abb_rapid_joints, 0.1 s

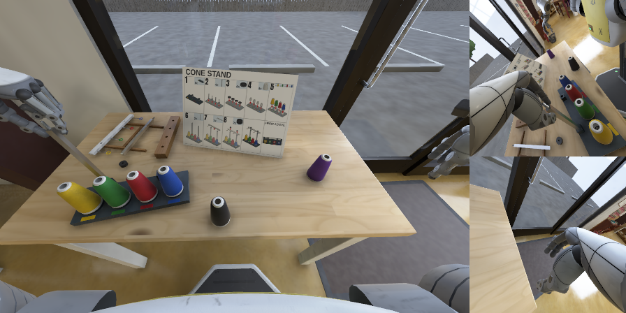R joints 106 127 -91 133 -105 87 -104, 364 -498 179, -1 0 -100, 64 -77 0, 60, tips 12 12 134, 26 89 136, 7 89 135, -11 43 71. L joints 82 114 -79 106 -33 75 107, 413 400 257, 2 -6 -100, -22 97 -6, 9, tips 16 -32 134, 17 -69 136, 7 -47 76, -11 -44 69. Torso joints 578. Base. Camera 131 -1 475, 67 -1 -74, -2 -100 0
T_ROB_R: MoveAbsJ [105.6,126.9,-91.2,132.8,-104.8,87.1,-104.5], vmax, fine, tool0;
T_ROB_R: g_MoveTo 60.5;
T_ROB_R: Set_thumb [12.3,12.3,134.1];
T_ROB_R: Set_index [25.6,89.1,135.8];
T_ROB_R: Set_middle [6.9,88.8,135.0];
T_ROB_R: Set_ring [-10.6,43.3,71.0];
T_ROB_L: MoveAbsJ [81.8,114.0,-78.6,106.2,-33.2,75.3,107.3], vmax, fine, tool0;
T_ROB_L: g_MoveTo 9.1;
T_ROB_L: Set_thumb [15.6,-32.4,133.8];
T_ROB_L: Set_index [16.6,-68.6,135.5];
T_ROB_L: Set_middle [7.2,-46.8,76.2];
T_ROB_L: Set_ring [-10.9,-43.5,69.0];
Set_torso [578.1];
Set_base [0.0,0.0,0.0];

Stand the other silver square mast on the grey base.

T_ROB_R: g_MoveTo 60.6;
T_ROB_R: Set_thumb [12.2,12.9,134.1];
T_ROB_R: Set_index [25.6,89.3,135.8];
T_ROB_R: Set_middle [6.8,88.8,135.0];
T_ROB_R: Set_ring [-10.7,43.3,71.1];
T_ROB_L: MoveAbsJ [82.1,113.9,-78.1,105.7,-33.2,76.0,107.9], vmax, fine, tool0;
T_ROB_L: g_MoveTo 9.4;
T_ROB_L: Set_thumb [15.1,-32.7,133.6];
T_ROB_L: Set_index [16.5,-67.5,135.5];
T_ROB_L: Set_middle [7.2,-46.8,78.2];
T_ROB_L: Set_ring [-10.9,-43.5,70.9];
Set_base [-0.1,0.0,0.0];
